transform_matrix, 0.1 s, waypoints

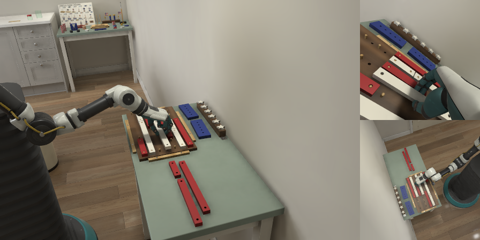R 592 -291 38, 10 -1 -99, 96 -25 10, 17, tips 14 31 124, 23 63 125, 6 63 125, -10 43 56, -22 42 51. Base. Camera 151 -1215 663, 44 75 -49, 85 -52 -4
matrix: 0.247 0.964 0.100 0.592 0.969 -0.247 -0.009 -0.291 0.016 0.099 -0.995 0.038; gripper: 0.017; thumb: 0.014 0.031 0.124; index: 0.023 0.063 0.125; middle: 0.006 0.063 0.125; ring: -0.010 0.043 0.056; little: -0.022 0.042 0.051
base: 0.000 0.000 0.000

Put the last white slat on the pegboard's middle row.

matrix: 0.246 0.964 0.100 0.592 0.969 -0.246 -0.009 -0.290 0.016 0.100 -0.995 0.036; gripper: 0.002; thumb: 0.015 0.052 0.117; index: 0.022 0.053 0.123; middle: 0.006 0.052 0.121; ring: -0.010 0.043 0.055; little: -0.021 0.042 0.051
